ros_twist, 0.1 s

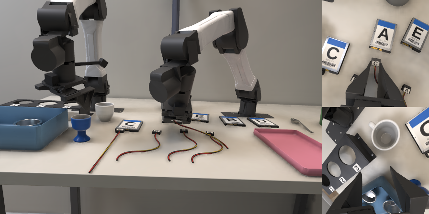R 259 -309 71, -25 -8 -96, 47 86 -20, 75. L 260 -19 42, -46 -7 -89, -5 100 -5, 23. Camera 938 -71 224, -97 2 -23, 1 100 4

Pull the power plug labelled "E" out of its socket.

right_twist: {linear: {x: 0.080, y: -0.099, z: -0.062}, angular: {x: 0.65, y: 0.28, z: 0.45}}
right_gripper: {position: 0.075}
left_twist: {linear: {x: -0.003, y: -0.044, z: -0.026}, angular: {x: 0.09, y: 0.00, z: 0.11}}
left_gripper: {position: 0.013}
